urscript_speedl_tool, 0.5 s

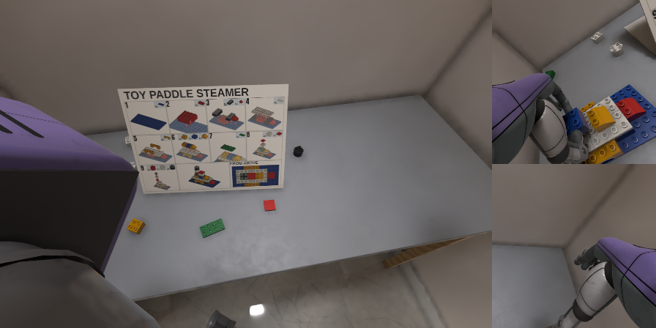R 381 15 204, 0 100 0, 50 0 87, 96, tips 15 -12 123, 21 106 124, 4 106 125, -13 107 122. L -479 551 216, 0 100 1, 27 1 -96, 16, tips 18 -25 107, 17 -67 108, 6 -44 63, -10 -43 56. Base. Head 30 55. Camera 614, 0 82 57, 100 0 0

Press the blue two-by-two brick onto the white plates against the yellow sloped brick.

speedl(in_tool([0.000, 0.000, 0.000, 0.00, 0.00, 0.00]), a=5) # right
rq_move(0) # right
set_thumb([0.000, 0.000, 0.000]) # right
set_index([0.000, 0.000, 0.000]) # right
set_middle([0.000, 0.000, 0.000]) # right
set_ring([0.000, 0.000, 0.000]) # right
speedl(in_tool([0.006, -0.001, 0.035, 0.00, 0.00, 0.02]), a=5) # left
rq_move(254) # left
set_thumb([0.000, 0.000, 0.000]) # left
set_index([0.000, 0.000, 0.000]) # left
set_middle([0.000, 0.000, 0.000]) # left
set_ring([0.000, 0.000, 0.000]) # left
set_base([0.000, 0.000, 0.000])
set_head([0.00, 0.00])
